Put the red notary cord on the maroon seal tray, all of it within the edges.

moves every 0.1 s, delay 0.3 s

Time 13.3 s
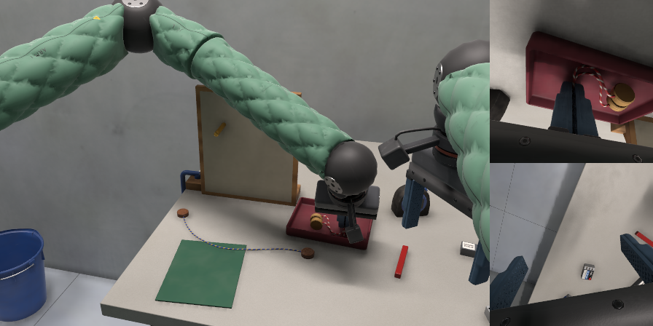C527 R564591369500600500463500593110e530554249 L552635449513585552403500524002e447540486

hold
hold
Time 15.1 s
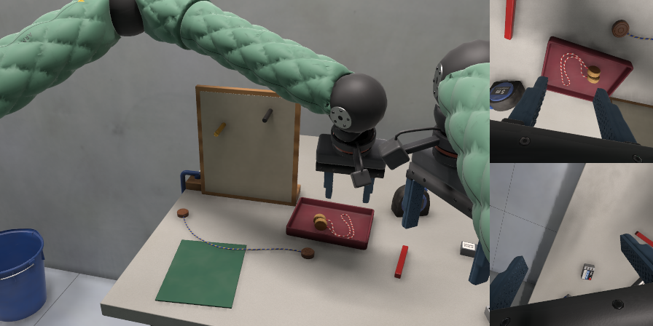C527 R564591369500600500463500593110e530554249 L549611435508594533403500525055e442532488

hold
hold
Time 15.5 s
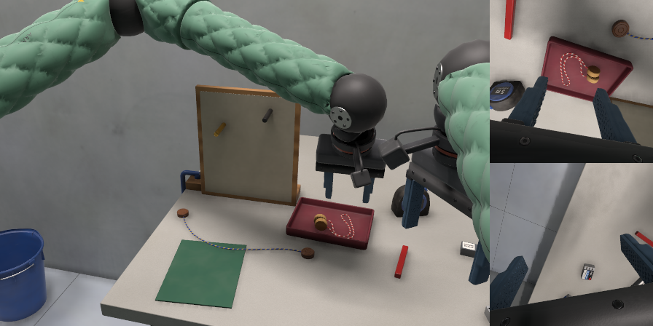C527 R564591369500600500463500593110e530554249 L549611435508594533403500525055e442533488

hold
hold
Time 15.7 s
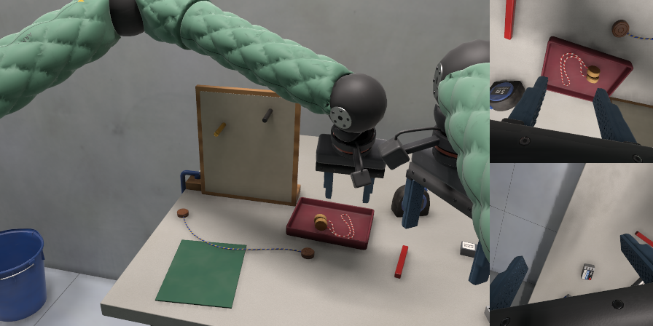C527 R564591369500600500463500593110e530554249 L549611435508594533403500525055e442533488

hold
hold
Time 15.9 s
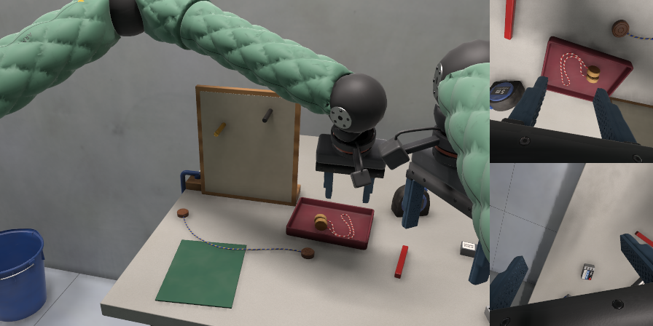C527 R564591369500600500463500593110e530554249 L549611435508594533403500525055e442533488

hold
hold
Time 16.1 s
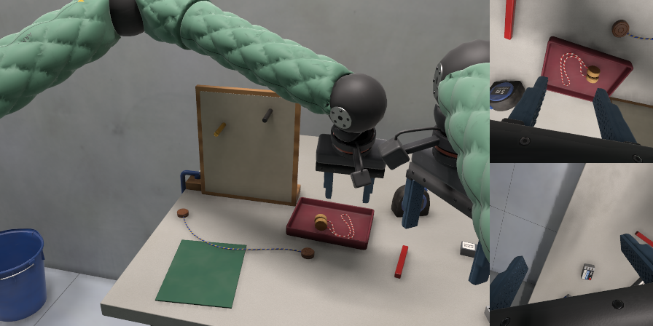C527 R564591369500600500463500593110e530554249 L549611435508594533403500525055e442533488

hold
hold
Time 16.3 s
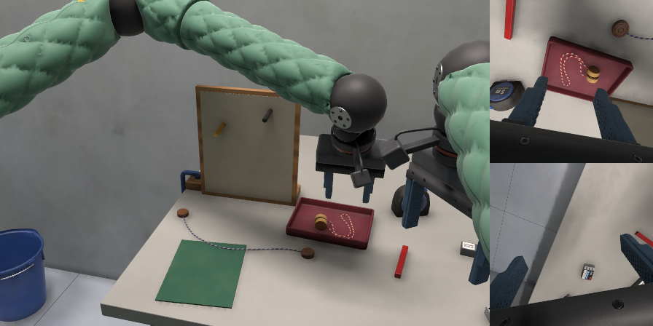C527 R564591369500600500463500593110e530554249 L549611435508594533403500525055e442533488

hold
hold
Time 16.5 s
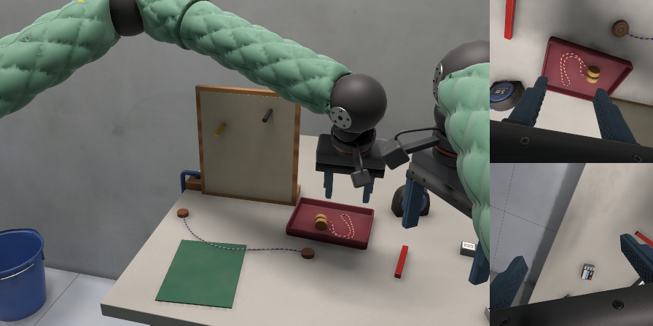C527 R564591369500600500463500593110e530554249 L549611435508594533403500525055e442533488

hold
hold
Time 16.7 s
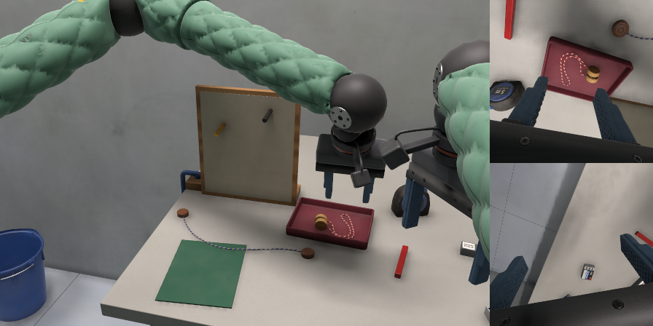C527 R564591369500600500463500593110e530554249 L549611435508594533403500525055e442533488

hold
hold
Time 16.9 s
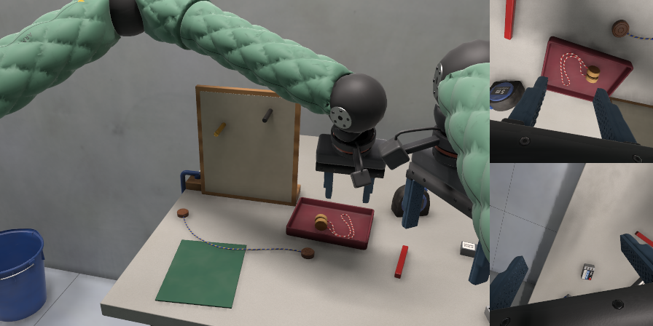C527 R564591369500600500463500593110e530554249 L549611435508594533403500525055e442533488

hold
hold
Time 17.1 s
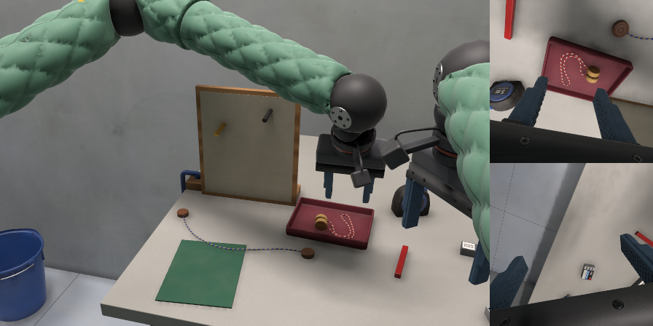C527 R564591369500600500463500593110e530554249 L549611435508594533403500525055e442533488

hold
hold
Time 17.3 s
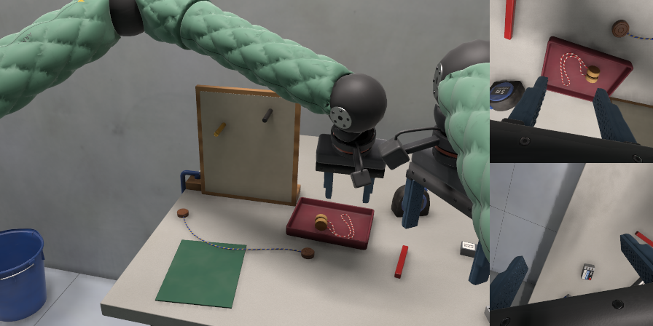C527 R564591369500600500463500593110e530554249 L549611435508594533403500525055e442533488

hold
hold
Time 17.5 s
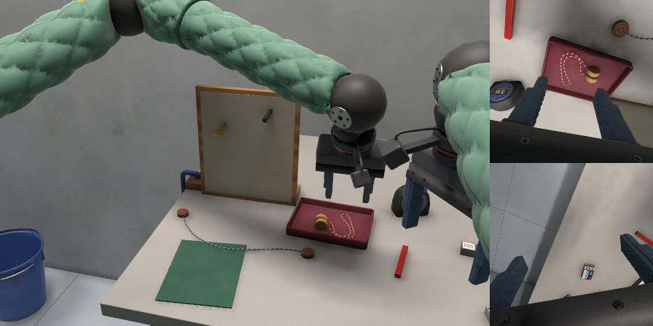C527 R564591369500600500463500593110e530554249 L549611435508594533403500525055e442533488

done
